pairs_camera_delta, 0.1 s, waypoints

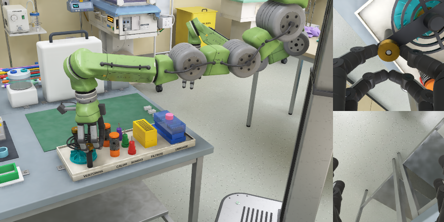R 123 -145 1676, -3 90 43, -33 40 -86, 126, tips 18 -74 147, 18 74 147, -18 74 147, -18 -74 147. L -219 103 1061, 5 91 42, 9 -42 90, 23, tips 18 20 147, 18 -20 147, -18 -7 143, -18 7 142. Base. Camera 650, 3 -90 -43

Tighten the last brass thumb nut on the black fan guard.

R: position x=+0 y=+0 z=+1 rotation rx=+0.0 ry=-0.5 rz=+0.0 | L: position x=+0 y=-7 z=+2 rotation rx=+0.6 ry=-15.5 rz=-7.5 grip=+1 thumb thumb_x=+0 thumb_y=+1 thumb_z=+0 index index_x=+0 index_y=-1 index_z=+0 middle middle_x=+0 middle_y=-1 middle_z=+0 ring ring_x=+0 ring_y=+1 ring_z=+0 | base forward=+0 left=+0 turn_left=+0.0
